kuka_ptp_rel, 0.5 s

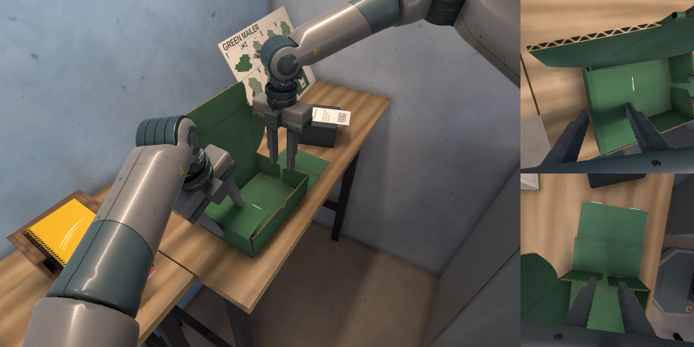R joints 116 30 -124 91 -65 72 -38, 648 -199 77, -3 1 -100, -100 4 3, 38. L joints 91 23 -85 87 -80 79 -120, 655 11 77, -2 -33 -94, -4 -94 33, 64. Torso joints 621. Base. Camera 353 309 574, 43 -60 -67, -83 -56 -3

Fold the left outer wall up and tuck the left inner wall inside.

R: PTP_REL {A1 0.00, A2 -0.01, A3 0.08, A4 -0.17, A5 0.22, A6 0.24, A7 -0.16}
R: GRIP(35.7)
L: PTP_REL {A1 1.37, A2 -6.01, A3 -6.19, A4 -3.51, A5 -4.16, A6 6.38, A7 2.44}
L: GRIP(36.2)
